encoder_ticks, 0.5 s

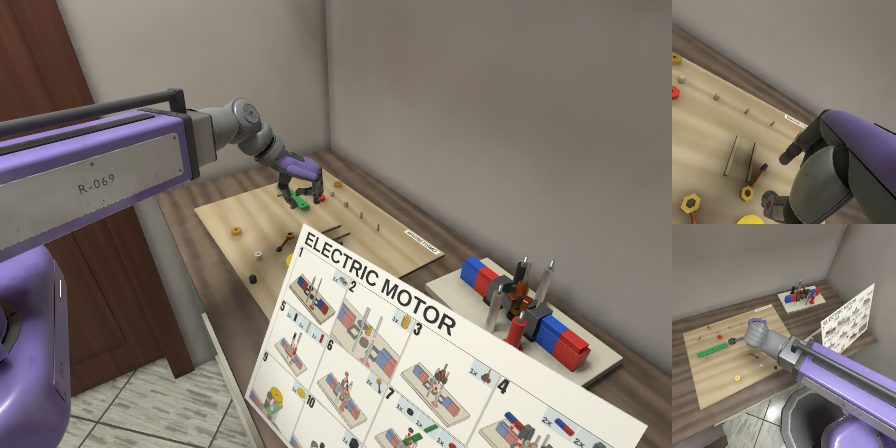R joints -32 83 30 -32 -60 58, 593 257 137, 2 -1 -100, 97 -26 2, 16, tips 15 23 122, 15 72 123, 6 36 86, -9 32 79, -18 32 70. Torso joints 696. Base. Camera 282 -422 584, 41 72 -57, 86 -51 -3
1680,2996,30,1688,1369,2708,16,15,23,122,15,72,123,6,36,86,-9,32,79,-18,32,70,696,0,0,2048

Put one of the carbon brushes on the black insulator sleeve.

1596,2914,70,1626,1344,2911,16,15,23,122,15,73,123,6,36,86,-9,31,78,-18,33,70,696,0,0,2048
